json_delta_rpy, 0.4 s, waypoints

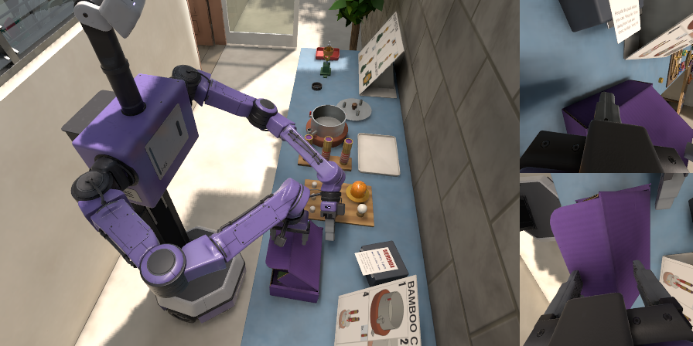R 537 -111 193, -1 0 -100, 99 12 -1, 81. L 658 -13 84, 19 -71 -68, -15 -70 70, 0. Base. Camera 625 -560 1042, -22 60 -77, 95 30 -4

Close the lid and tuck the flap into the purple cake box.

{"right": {"position": {"x": -2.2, "y": -0.3, "z": -32.1}, "rotation": {"roll": 0.1, "pitch": -0.2, "yaw": 0.0}}, "left": {"position": {"x": -4.7, "y": -19.2, "z": -15.2}, "rotation": {"roll": -0.3, "pitch": 0.1, "yaw": -0.5}}}
